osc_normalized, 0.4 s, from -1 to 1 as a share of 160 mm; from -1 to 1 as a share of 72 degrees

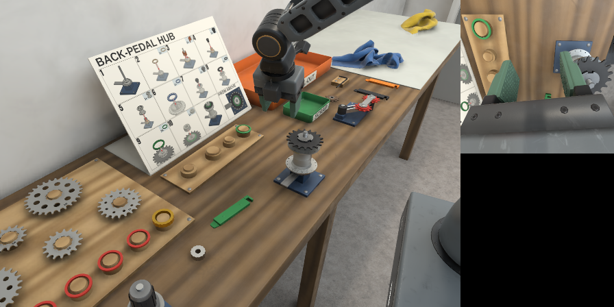R 485 -164 161, -1 -32 -95, -100 2 0, 58. Camera 256 519 548, 38 -71 -59, -89 -46 -2

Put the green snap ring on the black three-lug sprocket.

[0.403, -0.219, -0.257, 0.142, 0.001, 0.004, -0.23]
